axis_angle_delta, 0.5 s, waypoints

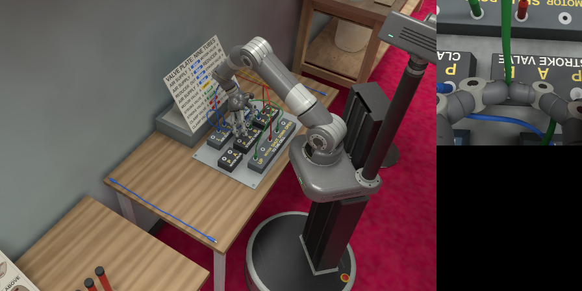R 220 -411 932, -43 41 -80, 70 71 -1, 0, tips 0 -13 159, 30 95 176, 0 8 161, -30 94 176. Base. Camera 664 963 2344, -14 -66 -74, -98 20 0

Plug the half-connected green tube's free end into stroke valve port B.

position: 0.2 -0.1 -1.1; rotation: 0.75 -0.31 -0.58 0.3; gripper: 0.0; thumb: 0.0 2.0 -1.4; index: 0.0 0.0 0.0; middle: 0.0 -3.0 -2.3; ring: 0.0 0.0 0.0
base: 0.0 0.0 0.0
